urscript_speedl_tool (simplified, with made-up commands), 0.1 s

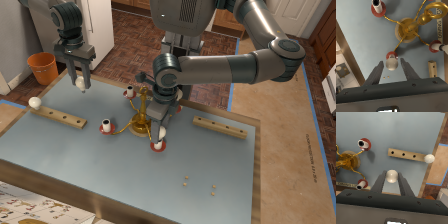R -271 591 666, -1 100 -1, -96 0 28, 42. L 35 615 473, 0 100 0, 41 0 91, 62. Base. Camera 757, 8 73 68, 99 -10 0

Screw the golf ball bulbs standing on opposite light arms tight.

right: speedl(in_tool([-0.086, -0.213, -0.028, 0.01, -0.05, -1.11]), a=5)
right: rq_move(186)
left: speedl(in_tool([0.000, 0.000, 0.000, 0.00, 0.00, 0.00]), a=5)
left: rq_move(131)
set_base([0.000, 0.000, 0.00])
